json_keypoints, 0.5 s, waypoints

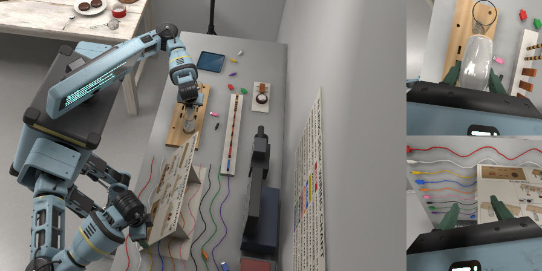R 390 -365 235, 13 2 -99, -25 97 -1, 72. L 434 322 124, 0 46 -89, 100 0 0, 56. Base. Camera 629 -853 1492, -7 59 -80, 99 15 2
{"right": {"points": [374.5, -368.2, 354.3, 401.7, -410.0, 235.9, 378.5, -321.0, 234.8]}, "left": {"points": [434.3, 267.4, 230.6, 471.9, 321.9, 123.6, 396.2, 322.1, 123.8]}, "base": [0.0, 0.0, 0.000]}

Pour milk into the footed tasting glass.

{"right": {"points": [374.3, -368.3, 354.3, 401.5, -410.0, 235.9, 378.3, -321.1, 234.9]}, "left": {"points": [434.8, 263.0, 231.8, 467.6, 321.8, 127.1, 400.9, 321.9, 127.5]}, "base": [0.0, 0.1, 0.000]}
